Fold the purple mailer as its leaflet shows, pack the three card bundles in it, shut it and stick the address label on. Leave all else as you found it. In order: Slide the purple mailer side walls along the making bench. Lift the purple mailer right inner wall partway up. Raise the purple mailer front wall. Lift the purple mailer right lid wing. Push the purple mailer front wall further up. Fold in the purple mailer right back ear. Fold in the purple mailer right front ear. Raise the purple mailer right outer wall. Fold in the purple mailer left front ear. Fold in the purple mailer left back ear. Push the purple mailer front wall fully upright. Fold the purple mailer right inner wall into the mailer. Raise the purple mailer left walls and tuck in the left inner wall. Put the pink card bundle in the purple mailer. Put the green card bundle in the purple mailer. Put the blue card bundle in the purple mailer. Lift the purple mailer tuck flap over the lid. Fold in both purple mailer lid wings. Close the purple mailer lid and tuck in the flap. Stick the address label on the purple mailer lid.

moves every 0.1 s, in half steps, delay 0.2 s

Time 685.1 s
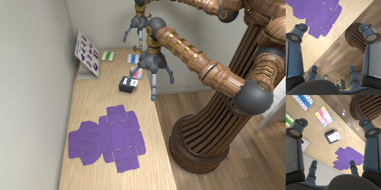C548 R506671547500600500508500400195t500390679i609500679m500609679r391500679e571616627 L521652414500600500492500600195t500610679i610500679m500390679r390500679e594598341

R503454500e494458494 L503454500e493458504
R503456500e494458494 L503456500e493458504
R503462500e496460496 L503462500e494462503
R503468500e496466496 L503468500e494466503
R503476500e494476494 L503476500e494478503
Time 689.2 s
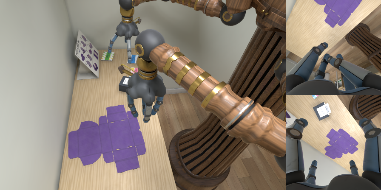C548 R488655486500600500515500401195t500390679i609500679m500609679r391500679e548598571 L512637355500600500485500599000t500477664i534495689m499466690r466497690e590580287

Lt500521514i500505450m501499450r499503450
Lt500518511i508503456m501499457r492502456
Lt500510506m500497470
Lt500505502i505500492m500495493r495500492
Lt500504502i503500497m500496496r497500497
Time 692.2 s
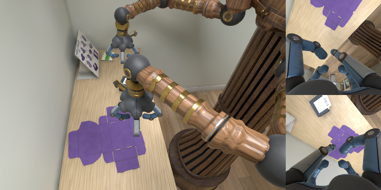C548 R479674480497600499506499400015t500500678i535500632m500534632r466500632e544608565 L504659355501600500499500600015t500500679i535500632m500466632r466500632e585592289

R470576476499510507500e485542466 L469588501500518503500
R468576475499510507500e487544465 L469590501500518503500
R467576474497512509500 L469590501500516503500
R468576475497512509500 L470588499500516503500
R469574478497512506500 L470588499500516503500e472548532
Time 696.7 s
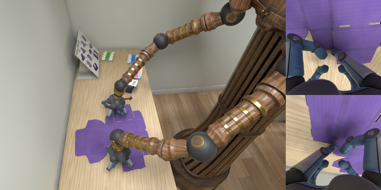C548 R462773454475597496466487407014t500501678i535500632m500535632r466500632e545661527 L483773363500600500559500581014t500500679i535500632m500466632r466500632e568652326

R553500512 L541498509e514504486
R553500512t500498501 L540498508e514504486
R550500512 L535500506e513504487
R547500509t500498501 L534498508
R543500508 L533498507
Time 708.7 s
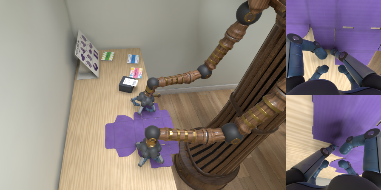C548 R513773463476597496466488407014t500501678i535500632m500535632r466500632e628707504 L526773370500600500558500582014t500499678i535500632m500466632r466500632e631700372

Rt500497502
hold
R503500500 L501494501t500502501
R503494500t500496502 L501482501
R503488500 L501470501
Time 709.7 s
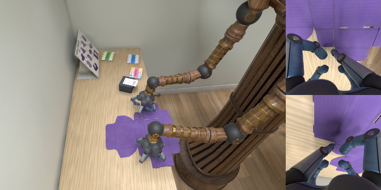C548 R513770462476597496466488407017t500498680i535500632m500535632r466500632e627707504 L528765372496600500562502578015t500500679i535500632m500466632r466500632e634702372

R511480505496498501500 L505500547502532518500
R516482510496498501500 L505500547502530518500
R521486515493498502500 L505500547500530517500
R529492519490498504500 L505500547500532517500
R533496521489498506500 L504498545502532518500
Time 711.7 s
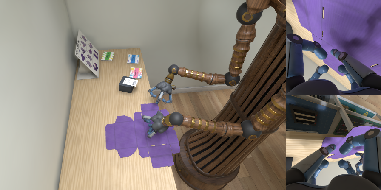C548 R546768479462582456481447417015t500500679i535500632m500535632r466500632e674709489 L529765424454580539579556477015t500501679i535500632m500466632r466500632e664710384

R529518517489498506500 L502498544502532518500
R527522515489498506500 L502498544500532517500
R521524515490498504500 L502498544500530517500
R517524514492498503500 L502500544503530517500
R513524510492498503500 L502500544503530517500
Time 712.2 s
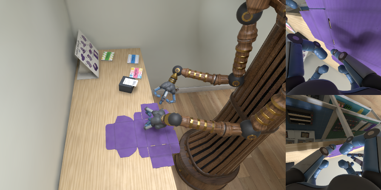C548 R554774484459573446487436424015t500500679i535500632m500535632r466500632e680707486 L529764439456571555556569455015t500501679i535500632m500466632r466500632e663710384

R503522500496498501500 L502500544503530517500
R494522492 L503506540502528516500
R491522489 L503524525500520511500
R493518493 L502534513500510506500
R497508497 L501520504
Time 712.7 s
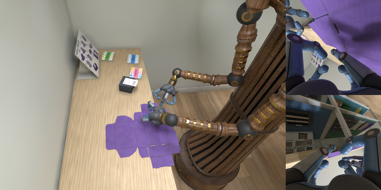C548 R554780484459571443489433426015t500500679i535500632m500535632r466500632e678708487 L530766450462565566534576445015t500501679i535500632m500466632r466500632e659709383

hold
hold
hold
R493500496 L501512499
R483500492 L501524501
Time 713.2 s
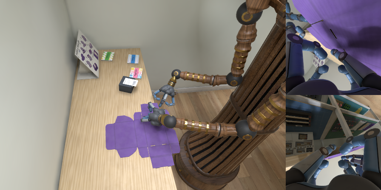C548 R553782483459571443488434426015t500500679i535500632m500535632r466500632e677708488 L530770451463564567531577444015t500501679i535500632m500466632r466500632e657709383

R479498493 L501522501500502500500
R479496493 L503516500
R480498492 L504512499
R483496492 L503510500
R490490496
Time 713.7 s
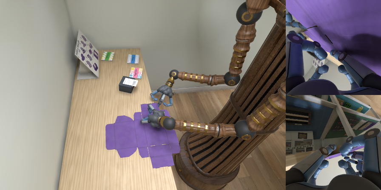C548 R548782482459571443488434426015t500500679i535500632m500535632r466500632e674709490 L530775451463564567531577444011t500496677i535500632m500466632r466500632e656709383

R499482499 Lt500507504
R501476501 Lt500509505
R500472503499498501500 Lt500510505
R494468500497492500500 Lt500511506
R490468496494486497500 Lt500512506
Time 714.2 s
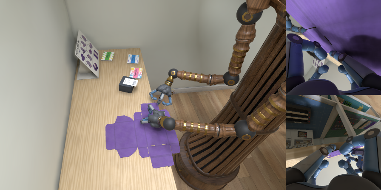C548 R546777481459571443489433426016t500499679i535500632m500535632r466500632e673709491 L530775451463564567531577444009t500495676i535500632m500466632r466500632e656709383

R484468493490476496500t500501499 Lt500513507
R481470490489470495500 Lt500514507
R481476490490470496500t500504498
R486480489490472496500 Lt500516508
R489484489491474494500t500505497 L504508501t500515508
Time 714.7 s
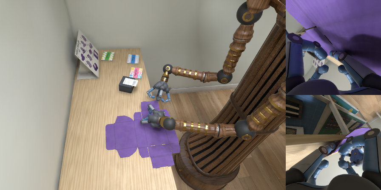C548 R543770479473567431500429430018t500497680i535500632m500535632r466500632e663710497 L530775451463564567531577444009t500495675i535500632m500466632r466500632e656709383

R489486489493476496500t500505497 Lt500516509
R488486486494480494500t500505497
R491486486494482492500t500505497 Lt500520510
R491488486494482492500 Lt500517508
R491488483494484492500t500505497 Lt500518508
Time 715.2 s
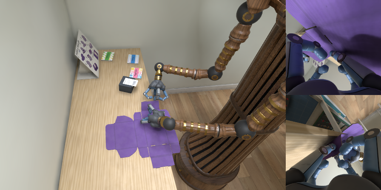C548 R540766476494563422512423437016t500499679i535500632m500535632r466500632e645710506 L529775451463564567531577444010t500495676i535500632m500466632r466500632e656709383

R493488476494488483500 Lt500519509
R495488470495490479500t500504498 Lt500522510
R495492468494492486500t500504498 Lt500522510
R497496469494494494500t500503499 Lt500522510
R500498472499496499500t500501500 Lt500522510
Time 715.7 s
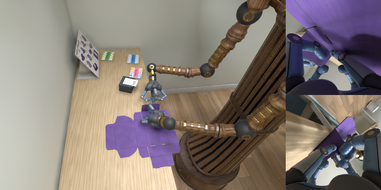C548 R538763470510559420508419442013t500502677i535500632m500535632r466500632e634708510 L529774451463564567531577444012t500497677i535500632m500466632r466500632e656709383

R500498475t500500501 Lt500523510
R500500483501500501500
R501500496t500501500 Lt500524510
R503500511500502500500t500502498
R505498524500504500500t500496502
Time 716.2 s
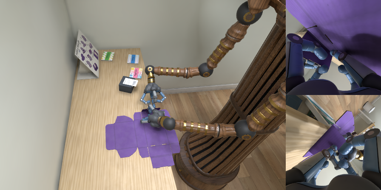C548 R538763464513558419509418443011t500504677i535500632m500535632r466500632e631707510 L529774451463564567531577444013t500498677i535500632m500466632r466500632e656709383

R506500534501506504500t500495502 Lt500524510
R509504537504508510500t500494502 Lt500525511
R512510534509514520500t500498501
R513514529509518525500t500498501
R516514521507522518500 Lt500525511
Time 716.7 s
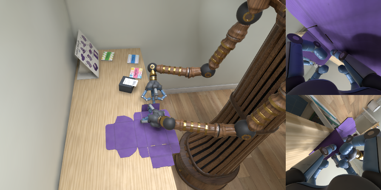C548 R539764472505560420510420441015t500500678i535500632m500535632r466500632e635708509 L529774451463564567531577444014t500499678i535500632m500466632r466500632e656709383

R514512514507524510500
R513510510509524506500t500501499 Lt500526510
R511506511507522504500
R506494525504516501500
R499482535501508501500 Lt500524510
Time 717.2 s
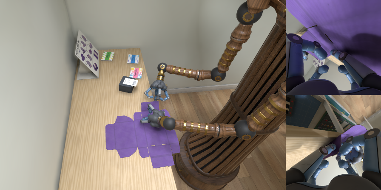C548 R541768478481565427506426433016t500499679i535500632m500535632r466500632e653711502 L529774451463564568530577444014t500499678i535500632m500466632r466500632e656709383

R499484524
R500494508
hold
hold
R501484499 L504506499
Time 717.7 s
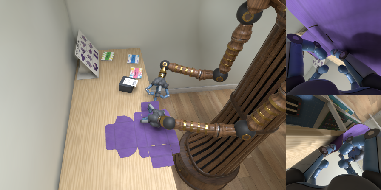C548 R542765484476566429503427432015t500500678i535500632m500535632r466500632e656711501 L529774451463564567531577444015t500500678i535500632m500466632r466500632e655709383

R500470497 L506496497
R498460493501504499500 L508488494t500523510
R498458487504508496500 L511482491500498500500t500523509
R495470473507516490500 L517478488499496501500
R487484459508524486500 L521476481499496501500t500513504
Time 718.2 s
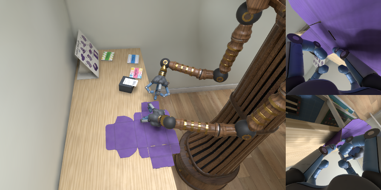C548 R541759483475567430501428431015t500500678i535500632m500535632r466500632e657711500 L530771451463564567531577444025t500510683i535500632m500466632r466500632e656709383

R484490454511528486500 L531484468499494501500t500505502
R482490455511528486500 L542492457499490504500t500496499
R484492454510528484500 L550496457496488507500t500483494
R484494454511528483500 L553498460493488507500t500482493
R484496454512528484500 L555498461493486507500t500483493
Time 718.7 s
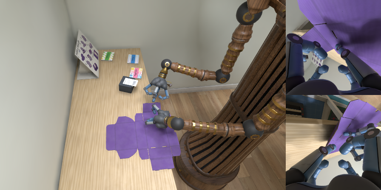C548 R536755471471578444471437428015t500500678i535500632m500535632r466500632e660711498 L539767441455564562533577445032t500517686i535500632m500466632r466500632e673711387

R481498454511530486500 L555500464493486507500
R479502452511530486500 L556502465490484507500
R479506449511528483500 L559502468489484509500
R478508448511528483500 L563502472489484509500
R478510445511528483500 L563502475487484510500e587476520
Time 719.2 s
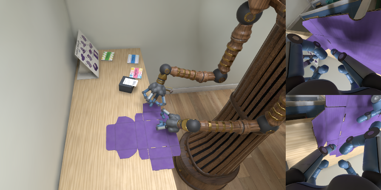C548 R530756460470587460445450433015t500500678i535500632m500535632r466500632e655711499 L552767432444565552535575443015t500500679i535500632m500466632r466500632e692709393

R476510444511528483500 L563502478487482510500e585472516
R474510444511528483500 L563506478487482510500e584470509
R474510444511526483500e411484509 L563510478486484512500e579470504
R474508444511526486500e404478504 L562512479486484512500e574468510
R475506445511528483500e404472493 L562516479486484509500e567468506
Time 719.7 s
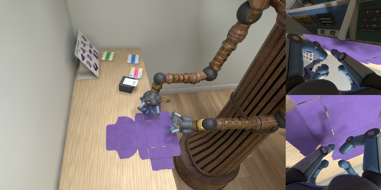C548 R523759445478595477421468447015t500500678i535500632m500535632r466500632e637708501 L568768424432565534537571440015t500500679i535500632m500466632r466500632e716702398

R476504441511528483500 L559518479486486509500e558470495
R478504442511528483500 L549524481489488509500e544476492
R479506444511526483500 L539530482490490507500e528482497
R481506445508526483500 L525532485492494506500e514492497
R481508451510526484500 L514532488496496504500e500500503
